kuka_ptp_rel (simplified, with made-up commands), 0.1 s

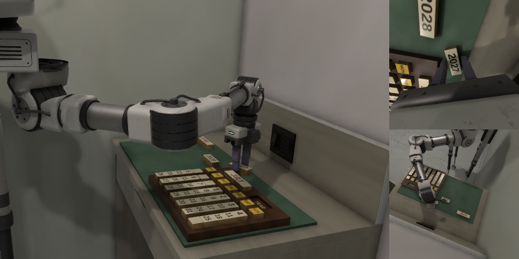R joints 53 92 -86 96 92 -94 -71, 769 -43 31, 0 0 -100, 91 42 0, 34. Torso joints 520. Camera 240 -971 437, 36 89 -28, 93 -36 5

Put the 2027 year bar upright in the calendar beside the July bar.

GRIP(17.1)
